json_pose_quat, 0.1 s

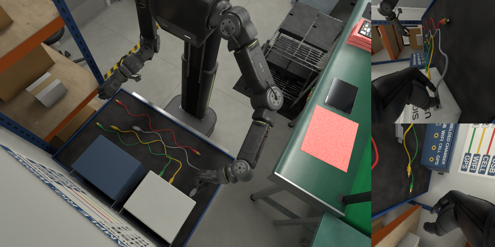R 472 -158 134, 35 -74 -57, 91 42 0, 13, tips 13 22 105, 13 57 106, 5 37 63, -8 34 56, -18 33 50. L 562 406 61, 77 -5 -63, 2 100 -6, 5, tips 8 -27 105, 13 -50 106, 5 -38 52, -8 -37 47, -18 -35 43. Base. Camera 718 435 958, -37 -23 -90, -57 82 3
{"right": {"position": [0.472, -0.158, 0.134], "rotation": [0.390, 0.478, 0.747, -0.248], "gripper": 0.013, "thumb": [0.013, 0.022, 0.105], "index": [0.013, 0.057, 0.106], "middle": [0.005, 0.037, 0.063], "ring": [-0.008, 0.034, 0.056], "little": [-0.018, 0.033, 0.050]}, "left": {"position": [0.562, 0.406, 0.061], "rotation": [0.429, -0.005, 0.903, -0.032], "gripper": 0.005, "thumb": [0.008, -0.027, 0.105], "index": [0.013, -0.050, 0.106], "middle": [0.005, -0.038, 0.052], "ring": [-0.008, -0.037, 0.047], "little": [-0.018, -0.035, 0.043]}, "base": [0.000, 0.000, 0.000]}

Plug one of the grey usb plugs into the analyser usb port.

{"right": {"rotation": [0.389, 0.477, 0.748, -0.248], "index": [0.012, 0.057, 0.105], "middle": [0.006, 0.037, 0.063], "little": [-0.018, 0.032, 0.050]}, "left": {"position": [0.569, 0.406, 0.060], "rotation": [0.429, -0.028, 0.902, -0.039], "gripper": 0.000, "thumb": [0.012, -0.046, 0.098], "index": [0.016, -0.032, 0.099], "ring": [-0.008, -0.037, 0.046], "little": [-0.018, -0.036, 0.043]}}
